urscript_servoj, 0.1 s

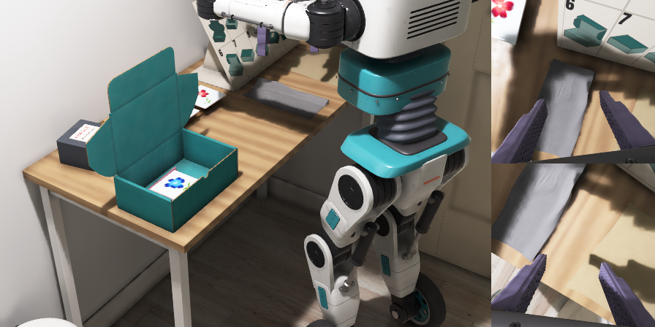R joints 89 21 -89 102 -91 91 -146, 411 -40 157, 0 0 -100, 74 -68 0, 75. L joints 88 27 -88 92 -92 92 -68, 480 105 156, 1 1 -100, 73 -68 0, 75. Torso joints 373. Base. Camera -1146 1263 1106, 68 -46 -57, -56 -83 0
servoj([1.5452, 0.3650, -1.5474, 1.7840, -1.5878, 1.5897, -2.5494]) # right
rq_move(105) # right
servoj([1.5340, 0.4776, -1.5299, 1.6138, -1.6114, 1.6031, -1.1868]) # left
rq_move(106) # left
set_torso([0.373])
set_base([0.000, 0.000, 0.0000])

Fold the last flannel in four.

set_base([0.000, 0.000, -0.0264])
